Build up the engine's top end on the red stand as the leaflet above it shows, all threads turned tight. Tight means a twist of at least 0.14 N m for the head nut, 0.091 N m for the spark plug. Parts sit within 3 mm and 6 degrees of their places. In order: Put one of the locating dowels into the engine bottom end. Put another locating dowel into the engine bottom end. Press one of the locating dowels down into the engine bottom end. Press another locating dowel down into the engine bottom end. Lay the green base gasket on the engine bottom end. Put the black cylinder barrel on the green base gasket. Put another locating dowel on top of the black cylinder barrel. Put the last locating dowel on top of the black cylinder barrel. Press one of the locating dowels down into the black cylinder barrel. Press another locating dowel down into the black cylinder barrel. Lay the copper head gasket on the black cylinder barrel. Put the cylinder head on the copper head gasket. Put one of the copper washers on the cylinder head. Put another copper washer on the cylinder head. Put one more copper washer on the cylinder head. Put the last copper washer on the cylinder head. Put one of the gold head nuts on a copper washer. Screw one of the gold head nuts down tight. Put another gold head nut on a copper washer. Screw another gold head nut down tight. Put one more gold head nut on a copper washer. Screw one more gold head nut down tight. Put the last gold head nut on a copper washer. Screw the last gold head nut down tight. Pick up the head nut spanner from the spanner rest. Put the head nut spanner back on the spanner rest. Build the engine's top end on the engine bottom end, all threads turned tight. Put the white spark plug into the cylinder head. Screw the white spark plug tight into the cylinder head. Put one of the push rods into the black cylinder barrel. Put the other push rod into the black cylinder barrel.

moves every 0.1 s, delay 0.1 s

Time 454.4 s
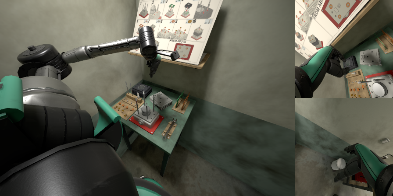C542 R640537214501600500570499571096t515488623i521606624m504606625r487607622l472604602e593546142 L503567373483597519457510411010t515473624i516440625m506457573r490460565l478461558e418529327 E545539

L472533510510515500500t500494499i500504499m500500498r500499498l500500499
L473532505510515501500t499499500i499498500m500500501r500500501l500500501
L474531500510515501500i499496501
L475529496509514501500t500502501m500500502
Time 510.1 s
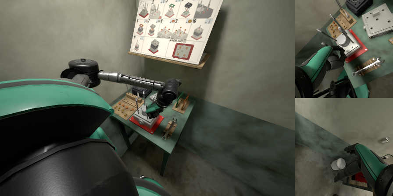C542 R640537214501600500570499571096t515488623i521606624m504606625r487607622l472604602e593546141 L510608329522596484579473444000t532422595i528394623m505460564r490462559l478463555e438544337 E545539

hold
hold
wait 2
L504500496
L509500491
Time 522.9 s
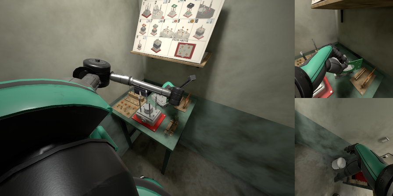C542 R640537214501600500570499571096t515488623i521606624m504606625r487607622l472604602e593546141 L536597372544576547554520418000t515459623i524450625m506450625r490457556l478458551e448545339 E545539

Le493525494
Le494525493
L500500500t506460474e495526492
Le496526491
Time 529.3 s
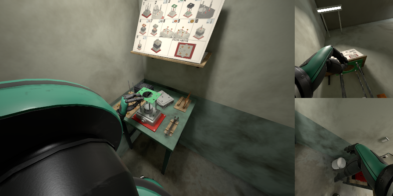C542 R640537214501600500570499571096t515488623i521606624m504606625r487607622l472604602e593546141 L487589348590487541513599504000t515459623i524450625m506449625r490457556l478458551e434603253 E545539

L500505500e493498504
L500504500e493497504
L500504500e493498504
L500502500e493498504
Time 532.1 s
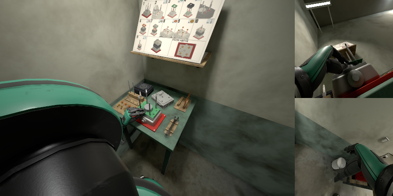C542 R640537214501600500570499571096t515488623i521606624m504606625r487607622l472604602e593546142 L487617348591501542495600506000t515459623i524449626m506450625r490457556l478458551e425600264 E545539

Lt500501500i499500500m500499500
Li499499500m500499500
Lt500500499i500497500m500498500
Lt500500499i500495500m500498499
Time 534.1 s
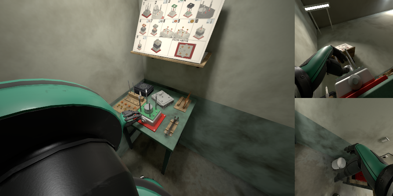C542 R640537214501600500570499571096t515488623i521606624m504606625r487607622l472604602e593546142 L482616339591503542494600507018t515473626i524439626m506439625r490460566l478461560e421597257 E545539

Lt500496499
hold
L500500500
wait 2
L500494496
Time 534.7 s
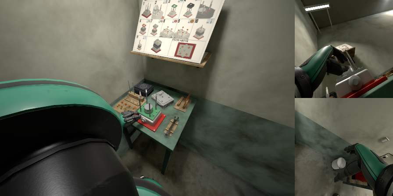C542 R640537214501600500570499571096t515488623i521606624m504606625r487607622l472604602e593546142 L481616339591503542494600507013t515467625i524439626m506439625r490460566l478461560e420596256 E545539

L501487491
L501476482e483483482
L502467475e479477476
L502461470e476470473
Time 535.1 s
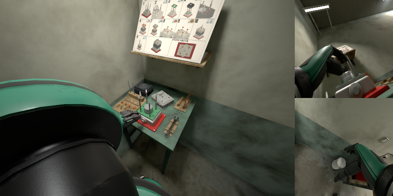C542 R640537214501600500570499571096t515488623i521606624m504606625r487607622l472604602e593546141 L481609334591503542494600507013t515467625i524439626m506439625r490460566l478461560e417593252 E545539

L502459469500500500500e478467473
L502459470
L502463472
L502472479
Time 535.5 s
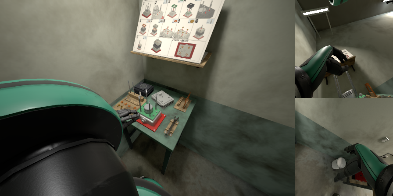C542 R640537214501600500570499571096t515488623i521606624m504606625r487607622l472604602e593546142 L483593322591504542493600507013t515467625i524439626m506439625r490460566l478461560e409580240 E545539

L501481486
L501490494
L500497498
hold
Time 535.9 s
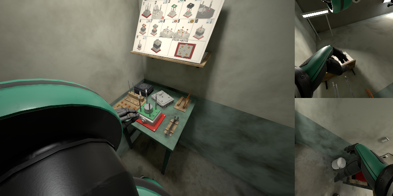C542 R640537214501600500570499571096t515488623i521606624m504606625r487607622l472604602e593546142 L483586316591503542493600507013t515467625i524439626m506439625r490460566l478461560e407573234 E545539

hold
hold
L503500502
L508501506498501500500
L516501511496501499500
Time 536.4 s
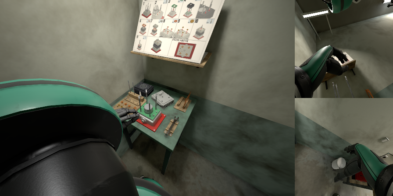C542 R640537214501600500570499571096t515488623i521606624m504606625r487607622l472604602e593546142 L483586317591503542494600507013t515467625i524439626m506439625r490460566l478461560e407574234 E545539

L525502517493501499500
L535502522491502500500e501518526
L544502525490503501500e500520534
L551501526488504502500e503522540
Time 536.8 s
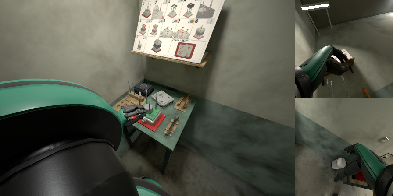C542 R640537214501600500570499571096t515488623i521606624m504606625r487607622l472604602e593546142 L493587323592506539495600498013t515467625i524439626m506439625r490460566l478461560e408580241 E545539

L557501525487505504500e507523544
L562500523487506507500e509521549
L564501520487506510500e511518554
L564501517487505513500e513513557
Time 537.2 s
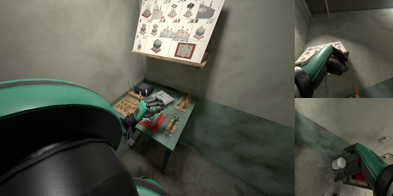C542 R640537214501600500570499571096t515488623i521606624m504606625r487607622l472604602e593546141 L516588333594516531489598482013t515467625i524439626m506439625r490460566l478461560e411589259 E545539

L560503515489504516500
L554504513491503519500
L545506512493501521500
L536507513494498522500
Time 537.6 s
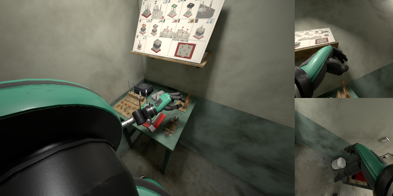C542 R640537214501600500570499571096t515488623i521606624m504606625r487607622l472604602e593546141 L541590339590539520468589469013t515467625i524439626m506439625r490460566l478461560e417593283 E545539

L525509515496496523500
L516509518498494522500
L507508520500492521500e509480538
L500507521501491519500e507480532
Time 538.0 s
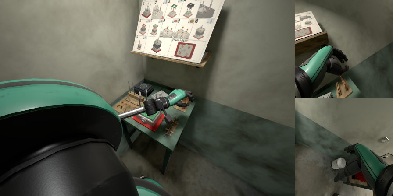C542 R640537214501600500570499571096t515488623i521606624m504606625r487607622l472604602e593546141 L551595345573565521445574462013t515467625i524439626m506439625r490460566l478461560e422587303 E545539

L495505520502491516500e505480527
L493503518502492513500e503483520
L493501514501493510500e502486515
L494500510501495506500e502491509
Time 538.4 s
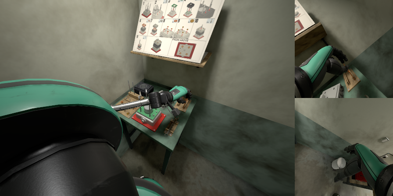C542 R640537214501600500570499571096t515488623i521606624m504606625r487607622l472604602e593546141 L550598353553579530434561455013t515467625i524439626m506439625r490460566l478461560e424580314 E545539

L497500505501497503500
L499499502
hold
hold
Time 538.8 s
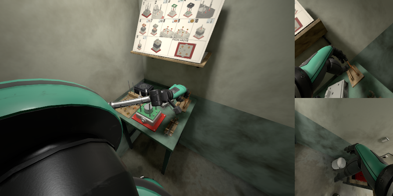C542 R640537214501600500570499571096t515488623i521606624m504606625r487607622l472604602e593546141 L548598356546582533433557453013t515467625i524439626m506439625r490460566l478461560e425577316 E545539

hold
L496501506499499502500t500505500i500495500m500495501
L491502514497498503500t500510500i500489500m500489501
L485504524496496505500t500515500i500485500m500485500
L480505532494495506500
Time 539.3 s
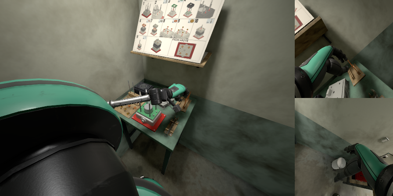C542 R640537214501600500570499571096t515488623i521606624m504606625r487607622l472604602e593546142 L546599359544584532432555451023t515472625i524434626m506434626r490460566l478461560e424575318 E545539

L477506537494494507500
L476507538494494507500
L477508537494494507500
L477508538494494506500
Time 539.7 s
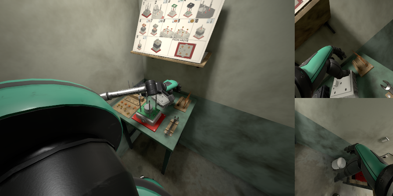C542 R640537214501600500570499571096t515488623i521606624m504606625r487607622l472604602e593546141 L537602372534590528432544442044t515483625i524423626m506423625r490460566l478461560e422567322 E545539

L476508538495494506500
L474508539495494506500
L473508539495494505500
L472508540495494505500
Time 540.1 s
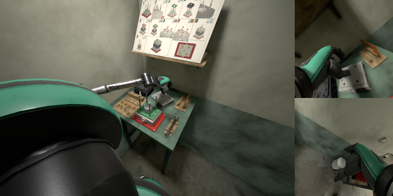C542 R640537214501600500570499571096t515488623i521606624m504606625r487607622l472604602e593546141 L527605388524594523434533433045t515483625i524423626m506423625r490460566l478461560e422562325 E545539

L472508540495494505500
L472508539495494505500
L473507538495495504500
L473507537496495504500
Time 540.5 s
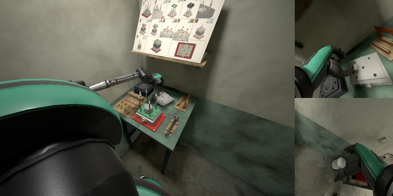C542 R640537214501600500570499571096t515488623i521606624m504606625r487607622l472604602e593546141 L515609404515597517438523425045t515483625i524423626m506423625r490460566l478461560e425560327 E545539

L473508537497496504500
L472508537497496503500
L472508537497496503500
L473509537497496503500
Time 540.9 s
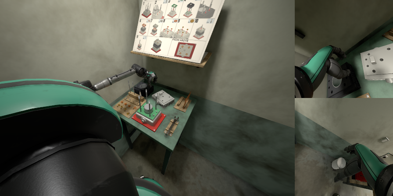C542 R640537214501600500570499571096t515488623i521606624m504606625r487607622l472604602e593546141 L503612419510599512441516421045t515483625i524423626m506423625r490460566l478461560e431562329 E545539

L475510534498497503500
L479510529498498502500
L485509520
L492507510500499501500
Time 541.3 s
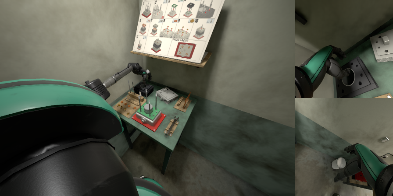C542 R640537214501600500570499571096t515488623i521606624m504606625r487607622l472604602e593546141 L493616432506599508444510418045t515483625i524423626m506423625r490460566l478461560e442563333 E545539

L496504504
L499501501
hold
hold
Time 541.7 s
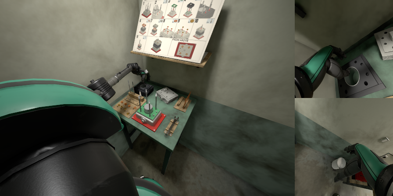C542 R640537214501600500570499571096t515488623i521606624m504606625r487607622l472604602e593546141 L491618435506600508444510418045t515483625i524423626m506423625r490460566l478461560e446563334 E545539

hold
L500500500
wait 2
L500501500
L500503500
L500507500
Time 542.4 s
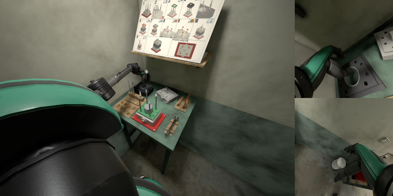C542 R640537214501600500570499571096t515488623i521606624m504606625r487607622l472604602e593546141 L491619435505600508444510418045t515483625i524423626m506423625r490460566l478461560e446563334 E545539

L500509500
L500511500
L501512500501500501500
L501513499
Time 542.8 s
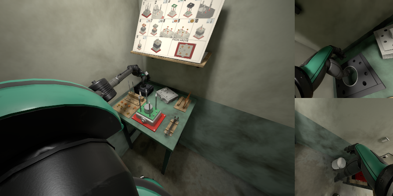C542 R640537214501600500570499571096t515488623i521606624m504606625r487607622l472604602e593546141 L491622435505600508444510417045t515483625i524423626m506423625r490460566l478461560e448564334 E545539

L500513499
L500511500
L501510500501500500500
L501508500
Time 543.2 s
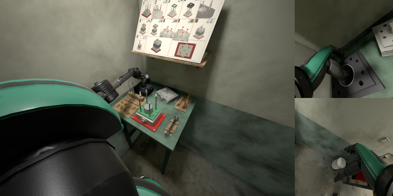C542 R640537214501600500570499571096t515488623i521606624m504606625r487607622l472604602e593546141 L491627435505600509444510418045t515483625i524423626m506423625r490460566l478461560e450566334 E545539

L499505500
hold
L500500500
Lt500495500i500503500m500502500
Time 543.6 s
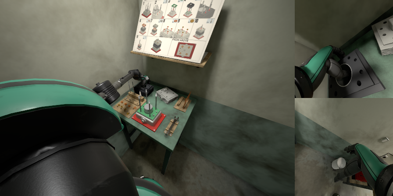C542 R640537214501600500570499571096t515488623i521606624m504606625r487607622l472604602e593546141 L491630435505599509444510418045t515483625i524423626m506423625r490460566l478461560e451567334 E545539

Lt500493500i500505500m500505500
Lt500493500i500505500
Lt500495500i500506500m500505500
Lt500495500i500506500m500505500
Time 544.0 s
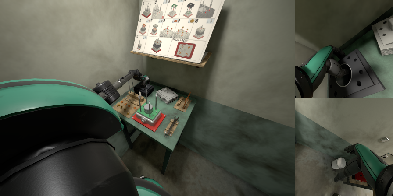C542 R640537214501600500570499571096t515488623i521606624m504606625r487607622l472604602e593546141 L492630435505599510444510418033t515476625i524428626m506428625r490460566l478461560e451567334 E545539

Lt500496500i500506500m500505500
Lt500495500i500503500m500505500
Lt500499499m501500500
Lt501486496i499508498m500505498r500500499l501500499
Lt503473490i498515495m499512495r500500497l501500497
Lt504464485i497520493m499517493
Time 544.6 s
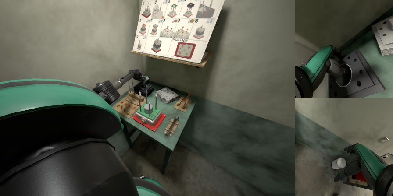C542 R640537214501600500570499571096t515488623i521606624m504606625r487607622l472604602e593546141 L492630435504599510444510418025t515473624i524433626m507432625r490460566l478461559e451567334 E545539

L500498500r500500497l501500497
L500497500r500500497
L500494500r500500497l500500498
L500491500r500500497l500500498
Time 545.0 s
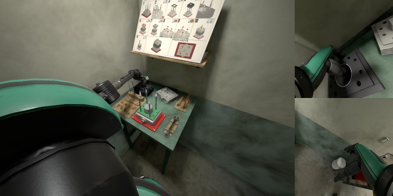C542 R640537214501600500570499571096t515488623i521606624m504606625r487607622l472604602e593546141 L492630435504599509444510418022t515471624i523434626m506433625r490460562l479461556e451567333 E545539

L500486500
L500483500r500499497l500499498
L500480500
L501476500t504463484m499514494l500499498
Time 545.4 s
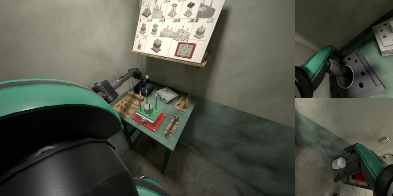C542 R640537214501600500570499571096t515488623i521606624m504606625r487607622l472604602e593546141 L491627435504599509444510418022t515472625i523435625m506435625r490460559l479460553e449566333 E545539

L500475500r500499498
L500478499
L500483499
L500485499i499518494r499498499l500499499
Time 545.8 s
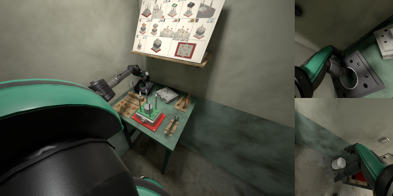C542 R640537214501600500570499571096t515488623i521606624m504606625r487607622l472604602e593546141 L491620435505599510444511418023t515473625i523434625m506435625r490458556l478459551e445565333 E545539

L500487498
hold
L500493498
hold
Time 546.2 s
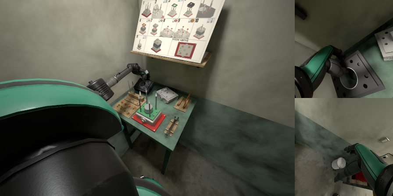C542 R640537214501600500570499571096t515488623i521606624m504606625r487607622l472604602e593546141 L491618435505599511444512418023t516473625i524435625m506435625r490457555l478458550e444564333 E545539

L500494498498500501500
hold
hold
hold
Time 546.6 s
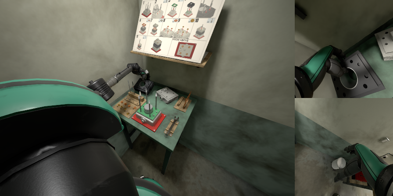C542 R640537214501600500570499571096t515488623i521606624m504606625r487607622l472604602e593546141 L491618435505599510444511418023t516473625i524435625m506435625r490457555l478458550e445564333 E545539

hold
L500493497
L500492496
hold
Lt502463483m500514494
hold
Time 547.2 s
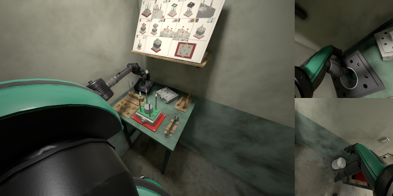C542 R640537214501600500570499571096t515488623i521606624m504606625r487607622l472604602e593546141 L492618435505599510444511418023t516473625i524435625m506435625r490457555l478458550e444564333 E545539

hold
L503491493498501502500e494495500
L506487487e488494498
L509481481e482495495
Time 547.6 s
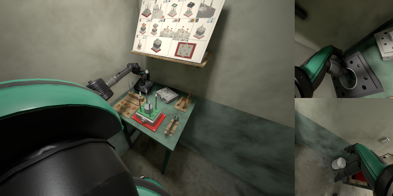C542 R640537214501600500570499571096t515488623i521606624m504606625r487607622l472604602e593545141 L492617434505599509444510418024t514473625i524435625m507434625r490457555l478458550e443563333 E545539

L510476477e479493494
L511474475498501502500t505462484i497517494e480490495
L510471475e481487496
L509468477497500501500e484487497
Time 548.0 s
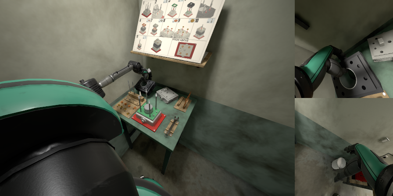C542 R640537214501600500570499571096t515488623i521606624m504606625r487607622l472604602e593546141 L496611426504600509443509418024t514473625i524435625m507434625r490457555l478458550e435561331 E545539

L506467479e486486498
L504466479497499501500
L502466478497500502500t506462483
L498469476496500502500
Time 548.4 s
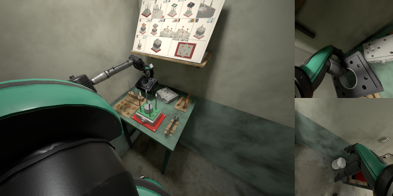C542 R640537214501600500570499571096t515488623i521606624m504606625r487607622l472604602e593546141 L499601418504600507444508418024t514473625i524435625m507434625r490457555l478458550e428556330 E545539

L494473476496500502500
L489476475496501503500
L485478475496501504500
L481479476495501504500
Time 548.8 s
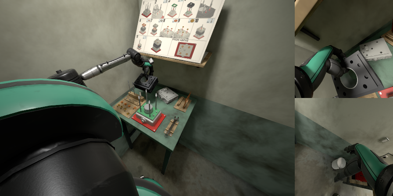C542 R640537214501600500570499571096t515488623i521606624m504606625r487607622l472604602e593546141 L497592408502600504443504418024t515473625i524434625m507434625r490457555l478458550e421548328 E545539

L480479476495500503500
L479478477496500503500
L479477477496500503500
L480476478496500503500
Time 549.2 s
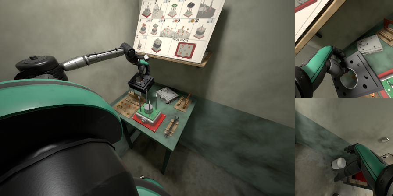C542 R640537214501600500570499571096t515488623i521606624m504606625r487607622l472604602e593546141 L489585399498600500442499418024t515473625i524434625m507434625r490457555l478458550e413533323 E545539

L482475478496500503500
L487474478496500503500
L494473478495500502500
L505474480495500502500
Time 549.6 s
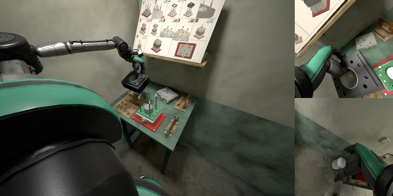C542 R640537214501600500570499571096t515488623i521606624m504606625r487607622l472604602e593546141 L482578390495600496443494418024t515473625i524434625m507434625r490457555l478458550e408518315 E545539

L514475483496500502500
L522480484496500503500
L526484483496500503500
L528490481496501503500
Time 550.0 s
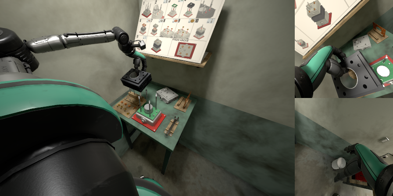C542 R640537214501600500570499571096t515488623i521606624m504606625r487607622l472604602e593546141 L487570383494600492443490419024t515473625i524434625m507434625r490457555l478458550e408518316 E545539

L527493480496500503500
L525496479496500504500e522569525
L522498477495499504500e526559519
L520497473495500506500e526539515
